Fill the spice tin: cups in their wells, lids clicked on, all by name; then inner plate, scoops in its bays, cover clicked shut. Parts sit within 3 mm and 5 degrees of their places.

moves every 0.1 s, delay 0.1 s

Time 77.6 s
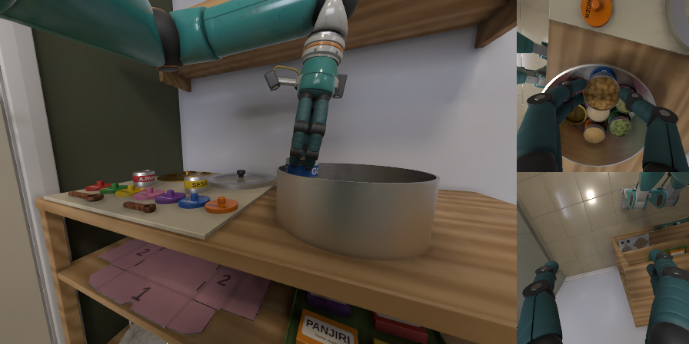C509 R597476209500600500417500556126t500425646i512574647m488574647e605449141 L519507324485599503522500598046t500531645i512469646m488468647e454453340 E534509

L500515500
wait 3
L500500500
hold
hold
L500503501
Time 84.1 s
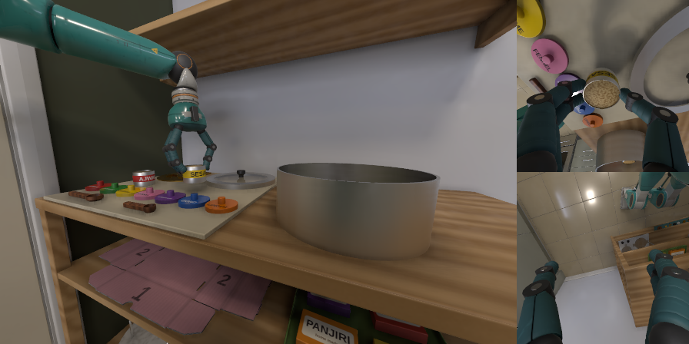C509 R597476209500600500417500556126t500425646i512574647m488574647e605449141 L461510356511599489570500571046t500531645i512468646m488468646e396449315 E534509

L529480481500508500500
L538487474499510500500
L541491471499511500500e520502518
L543493470500511500500e525501520
L543493470500511500500e529501521
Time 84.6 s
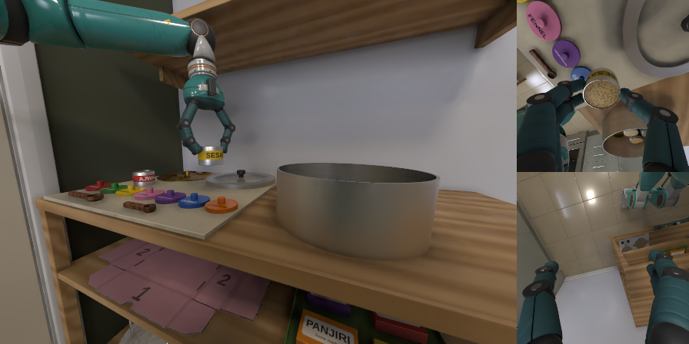C509 R597476209500600500417500556126t500425646i512574647m488574647e605449141 L476500345509599488579500561046t500531645i512468646m488468646e402450321 E534509

L543495470499511500500
L543496470499511500500
L543498470500511500500
L543498470500511500500
L543499469500511500500e544499515
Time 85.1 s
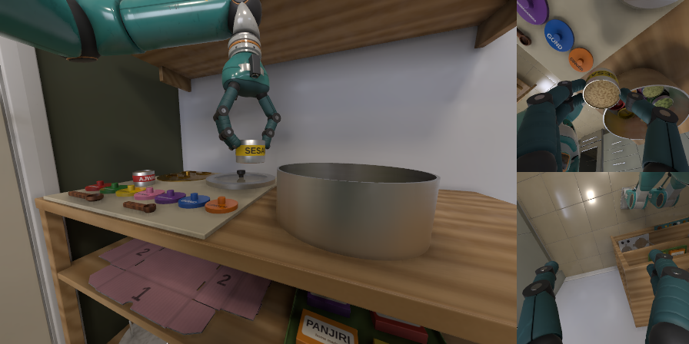C509 R597476209500600500417500556126t500425646i512574647m488574647e605449141 L496498331506599487589501545046t500531645i512468646m488468646e421452333 E534509

L543500470500511499500
L542500470499511499500
L543500470499511500500
L543500470500511500500
L541501471500511499500
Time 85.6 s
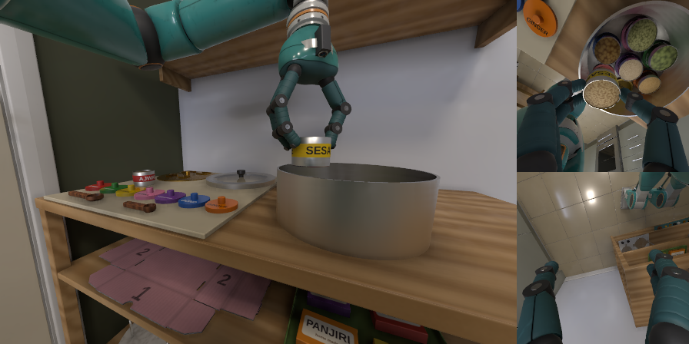C509 R597476209500600500417500556126t500425646i512574647m488574647e606449141 L522497313503599485597501524046t500531645i512468646m488468646e448452339 E534509

L534505476500509499500
L525512482500507500500
L514523490
L504532497e503514502
L499532500e496512503
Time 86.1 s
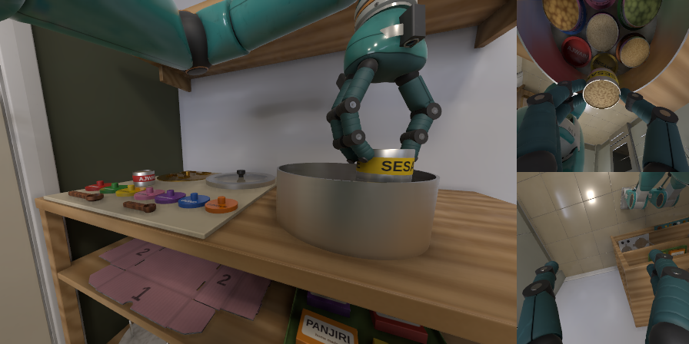C509 R597476209500600500417500556126t500425646i512574647m488574647e605449141 L537503302500599485600501509046t500531645i512468646m488468646e468455338 E534509

L499525501
L500514500
hold
L500500500
hold
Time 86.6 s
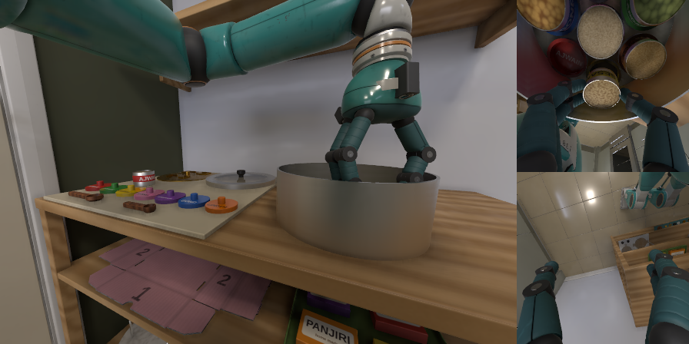C509 R597476209500600500417500556126t500425646i512574647m488574647e605449141 L537514301501599485600501509046t500531645i512468646m488468646e468460339 E534509

hold
L501503502
L502507504
L501509503
L500509501
L500509500
L500508500
